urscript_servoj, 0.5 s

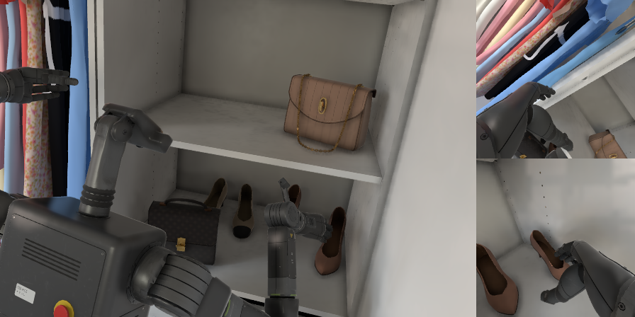R joints 57 30 -9 114 6 -94 83, 659 -334 135, 65 24 -72, 46 -88 12, 79, tips 15 -1 124, 21 94 126, 4 94 125, -13 95 121, -27 92 108. L joints 71 136 50 122 -57 77 -27, 217 169 564, 82 -57 -3, -57 -82 9, 96, tips 15 12 123, 21 -106 124, 4 -106 125, -13 -107 122, -28 -104 102. Torso joints 88. Camera -455 -548 754, 86 37 -35, 42 -90 10
servoj([0.9915, 0.5271, -0.1572, 1.9840, 0.0995, -1.6337, 1.4561]) # right
rq_move(44) # right
set_thumb([0.015, -0.001, 0.124]) # right
set_index([0.021, 0.094, 0.126]) # right
set_middle([0.004, 0.094, 0.125]) # right
set_ring([-0.013, 0.095, 0.121]) # right
set_little([-0.027, 0.092, 0.108]) # right
servoj([1.2310, 2.3689, 0.8730, 2.1316, -0.9927, 1.3516, -0.4695]) # left
rq_move(0) # left
set_thumb([0.015, 0.012, 0.123]) # left
set_index([0.021, -0.106, 0.124]) # left
set_middle([0.004, -0.106, 0.125]) # left
set_ring([-0.013, -0.107, 0.122]) # left
set_little([-0.028, -0.104, 0.102]) # left
set_torso([0.088])

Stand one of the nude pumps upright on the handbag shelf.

servoj([1.0803, 0.4348, -0.2876, 1.7193, -0.2894, -1.6003, 1.7115]) # right
set_thumb([0.015, 0.000, 0.124]) # right
set_little([-0.028, 0.095, 0.107]) # right
servoj([1.2308, 2.3693, 0.8735, 2.1298, -0.9926, 1.3519, -0.4704]) # left
